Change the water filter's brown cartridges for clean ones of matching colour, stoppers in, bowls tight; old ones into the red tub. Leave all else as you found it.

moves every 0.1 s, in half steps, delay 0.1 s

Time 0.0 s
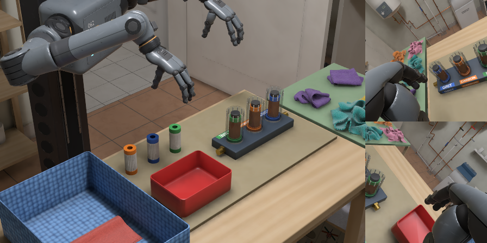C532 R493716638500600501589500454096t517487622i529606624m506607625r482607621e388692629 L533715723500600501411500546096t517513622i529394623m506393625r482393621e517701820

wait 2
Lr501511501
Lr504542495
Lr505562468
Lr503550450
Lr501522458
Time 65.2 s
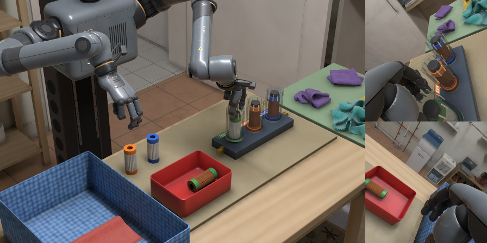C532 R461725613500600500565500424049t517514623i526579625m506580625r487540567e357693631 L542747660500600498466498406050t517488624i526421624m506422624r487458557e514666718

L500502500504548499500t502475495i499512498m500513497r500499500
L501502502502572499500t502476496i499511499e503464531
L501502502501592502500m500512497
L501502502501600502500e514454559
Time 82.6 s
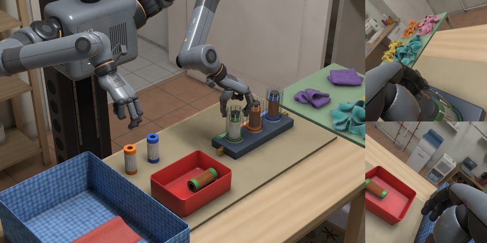C532 R461725613500600500565500424049t517514623i526579625m506580625r487540567e357693632 L543749660500600501400501492050t517489624i526422624m506422624r487460562e524660737

L497498503499608503500m500513497r500500497e548524604
L497496503498606501500
L497496503498606501500i499513498r500499498
L498498505499604503500
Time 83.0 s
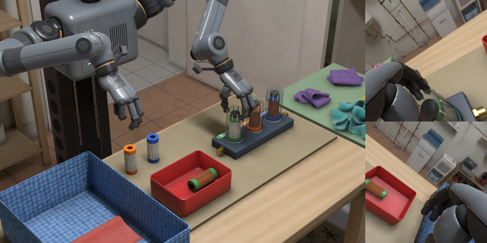C532 R462725613500600500565500424049t517514623i526579625m506580625r487540567e357693631 L543749660501600501426500567050t517488624i526422625m506422625r487460559e533663758

L498496505499586503500
L500498504500568500500r500499499
L500498506500560500500
L502496506501558502500e508516503
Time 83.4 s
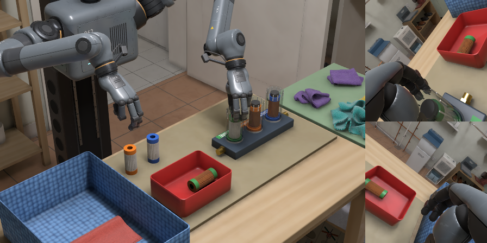C532 R461725613500600500565500424049t517514623i526579625m506580625r487540567e357693631 L543749660501600500480500598050t517488624i526422625m506422625r487458557e535666767

R500498504 L501496504501558502500e521544505
L502496506501558502500e526558505
L504496505501562502500e526568494
L503496503503576501500e526580477
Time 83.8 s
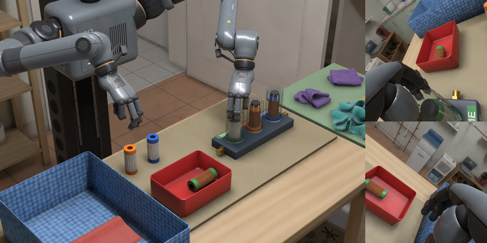C532 R461725613500600500565500424049t517514623i526579625m506580625r487540567e357693631 L543749660501600499525500597050t517488624i526422625m506422625r487458557e539673768

L504496505503592501500
L504496505501602504500
L504496505501606504500
L506496504503606501500
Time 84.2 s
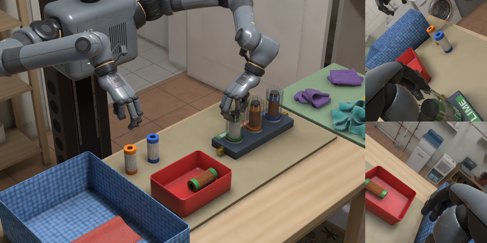C532 R461725613500600500565500424049t517514623i526579625m506580625r487540567e357693631 L542750660501600499582500557050t517488624i526422625m506422625r487458557e542688758

L506496504503606501500e470522387
L506498504503606501500
L505498502502606499500e450504397
L505496502502594499500
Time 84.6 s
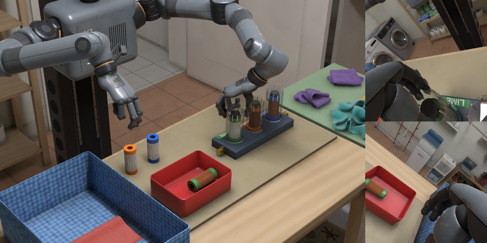C532 R461725613500600500565500424049t517514623i526579625m506580625r487540567e357693631 L542750660500600499598500480050t517488624i526421625m506422625r487458557e537695736

L505496502502574499500
R500500500 L504496500502544499500
L503496501502516499500
hold
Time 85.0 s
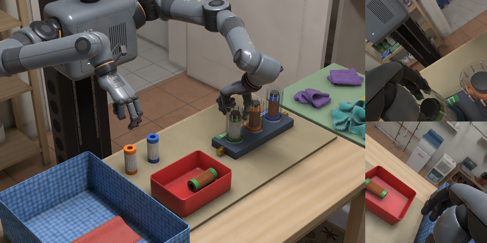C532 R461725613500600500565500424049t517514623i526579625m506580625r487540567e357693631 L542750660499600499579500438050t517488624i526422625m506422625r487458557e530695724

hold
Lt502483498i499511499m500512497r500499500e497488497
L504494500t501493500i500505500m500505499
L504492500t500501500i500499500m500499500r500501500
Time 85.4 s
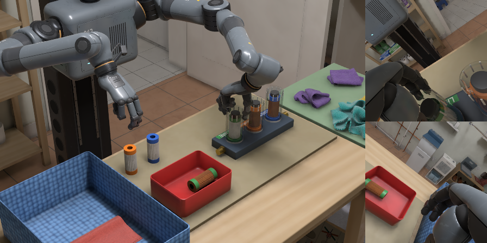C532 R461725613500600500565500424049t517514623i526579625m506580625r487540567e357693631 L542750660500600499578500438050t517488624i526421625m506422625r486458557e529695723

Lr500501500
L503492501t500502500i500499500m500499500
L501494502502496499500t500503500i500499500
L499496503503478501500t500505500i500497500m500497500
